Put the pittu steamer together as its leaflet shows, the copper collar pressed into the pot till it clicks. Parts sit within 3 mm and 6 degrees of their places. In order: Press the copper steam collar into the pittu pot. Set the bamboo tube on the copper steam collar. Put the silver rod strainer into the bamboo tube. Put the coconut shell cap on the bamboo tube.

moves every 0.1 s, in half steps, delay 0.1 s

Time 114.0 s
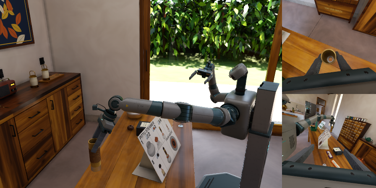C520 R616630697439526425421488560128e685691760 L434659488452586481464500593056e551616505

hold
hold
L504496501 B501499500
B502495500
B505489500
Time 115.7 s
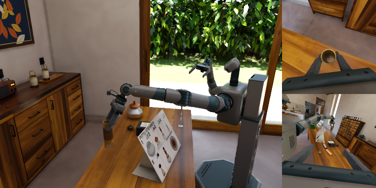C520 R627630753439526425421488560128e696691812 L444659545452586482464500593056e560616558

B530436499
B531435499
B531434499
B531435499
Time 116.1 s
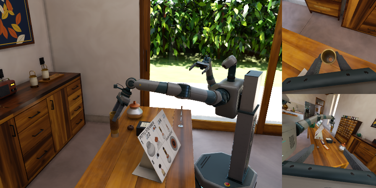C520 R633630784439526425421488561128e702691843 L450659576452586482465500594056e566616588

B530436499
B529437499
B528438499
B528441499
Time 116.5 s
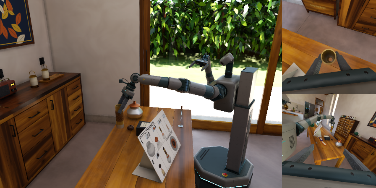C520 R640630815439526426421488561128e708691874 L456659608452586482465500594056e572616620

B527444499
B525447499
B523451499
B521455499
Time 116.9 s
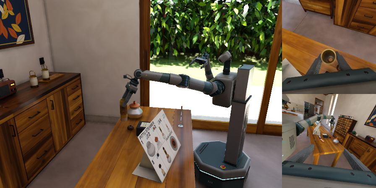C520 R645630842438526426422488561128e714691901 L461659635452586482465500594056e577616647

B519460499
B516465500
B514470500
B512475499
